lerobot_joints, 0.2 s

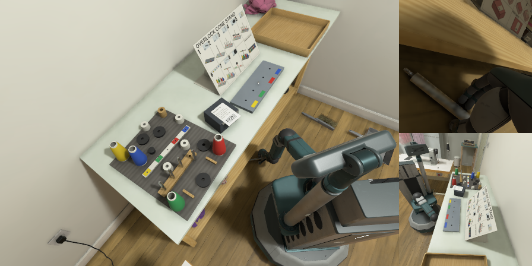R joints -10 103 76 -37 8, 526 105 15, 0 8 -100, 100 7 0, 30, tips 15 24 125, 21 69 126, 4 68 125. Torso joints 207. Base. Camera -231 465 1636, 55 7 -83, -5 -99 -11
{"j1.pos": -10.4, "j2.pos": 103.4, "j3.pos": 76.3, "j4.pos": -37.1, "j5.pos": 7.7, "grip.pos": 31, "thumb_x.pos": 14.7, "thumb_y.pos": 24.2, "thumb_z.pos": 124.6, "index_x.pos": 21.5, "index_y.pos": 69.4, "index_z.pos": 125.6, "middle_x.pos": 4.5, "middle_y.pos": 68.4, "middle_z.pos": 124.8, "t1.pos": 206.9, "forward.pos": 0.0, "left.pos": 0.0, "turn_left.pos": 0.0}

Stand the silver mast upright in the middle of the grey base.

{"j1.pos": -10.4, "j2.pos": 103.7, "j3.pos": 76.1, "j4.pos": -36.8, "j5.pos": 7.8, "grip.pos": 20, "thumb_x.pos": 14.7, "thumb_y.pos": 29.3, "thumb_z.pos": 124.5, "index_x.pos": 21.5, "index_y.pos": 63.3, "index_z.pos": 125.6, "middle_x.pos": 4.4, "middle_y.pos": 64.8, "middle_z.pos": 125.7, "t1.pos": 206.9, "forward.pos": 0.1, "left.pos": 0.0, "turn_left.pos": 0.0}
